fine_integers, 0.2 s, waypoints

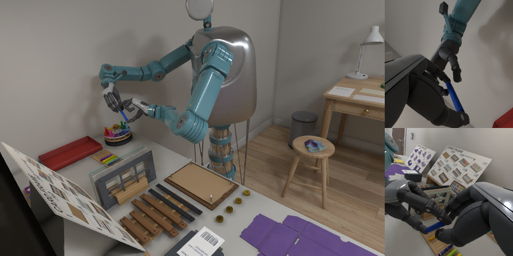R 495 85 1064, -40 33 -85, 28 93 23, 24, tips 15 27 124, 24 67 125, 7 66 125. L 474 98 1040, 87 -15 -47, -41 34 -85, 44, tips 15 -6 125, 16 -86 126, 7 -45 63. Base. Camera 235 1212 1496, -6 -89 -46, -99 11 -8
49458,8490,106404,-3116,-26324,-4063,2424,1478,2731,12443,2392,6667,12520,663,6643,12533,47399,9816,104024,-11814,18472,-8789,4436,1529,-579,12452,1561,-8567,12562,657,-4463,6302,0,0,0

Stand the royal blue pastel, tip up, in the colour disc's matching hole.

49450,8496,106398,-3120,-26322,-4055,1423,1478,3323,12443,2393,6254,12520,663,6122,12533,47399,9823,104022,-11812,18476,-8778,2938,1608,-1859,12442,1631,-7338,12533,659,-4469,6300,-1,21,1
